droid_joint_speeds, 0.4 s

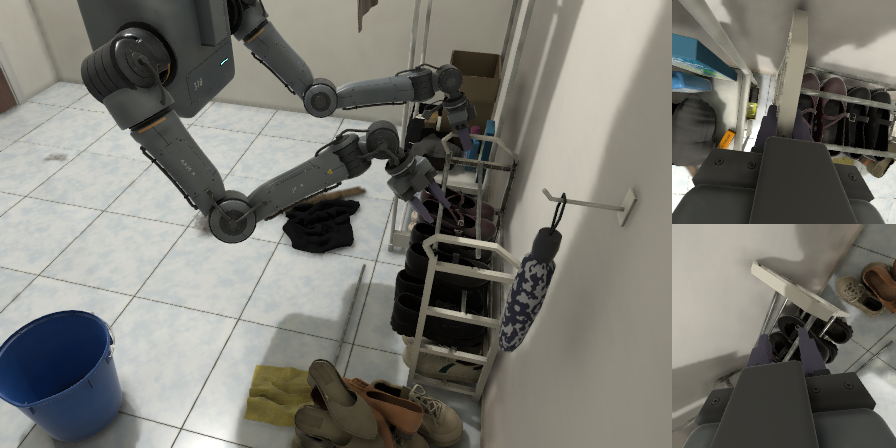R joints 29 6 -37 93 21 -81 69, 642 -80 629, 65 -3 -76, -61 -61 -50, 40. L joints 38 0 20 67 -2 -80 -15, 705 347 567, 43 -8 -90, 0 -100 9, 21. Torso joints 108. Base. Camera 634 -979 1309, -19 74 -64, 97 25 1

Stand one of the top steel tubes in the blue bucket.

[0.02, -0.06, -0.25, -0.14, 0.46, 0.09, 0.47, 0.57, 0.00, 0.00, 0.00, 0.00, 0.00, 0.00, 0.00, 1.00, 0.000, 0.000, 0.000, 0.000]
